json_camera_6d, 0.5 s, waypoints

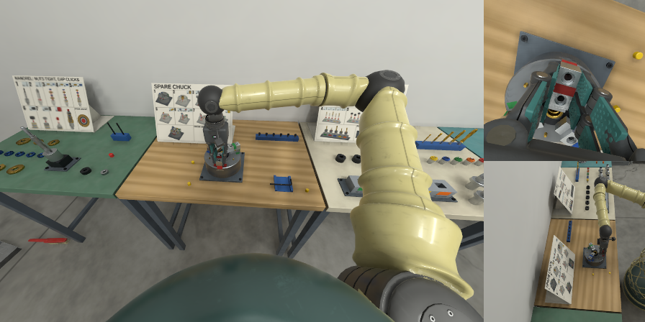R -90 -19 652, 0 71 71, -100 -4 4, 25. Base. Head -15 45. Camera 1426, 0 -71 -71
{"arm": {"position": [-0.090, -0.019, 0.652], "rotation": [-0.058, 0.704, -0.708, -0.998, -0.042, 0.040], "gripper": 0.025}, "base": [0.000, 0.000, 0.000], "head": [-0.261, 0.785]}

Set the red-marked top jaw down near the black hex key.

{"arm": {"position": [-0.090, -0.017, 0.651], "rotation": [-0.058, 0.703, -0.709, -0.998, -0.042, 0.040], "gripper": 0.012}, "base": [0.000, 0.000, 0.000], "head": [-0.259, 0.784]}
